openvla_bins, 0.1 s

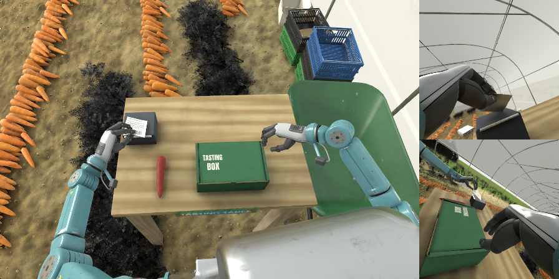R 202 21 884, -40 47 78, -79 -62 -3, 18, tips 16 32 123, 21 63 124, 4 65 125. L -275 -23 922, 58 -36 73, 1 90 43, 0, tips 15 -40 123, 20 -50 125, 4 -57 124. Base. Camera 929, 4 -50 -86

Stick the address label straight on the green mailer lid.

127 128 129 130 134 122 40 128 128 128 128 128 128 128 128 128 138 127 119 130 129 127 1 128 129 128 128 127 128 129 128 128 128 128 128
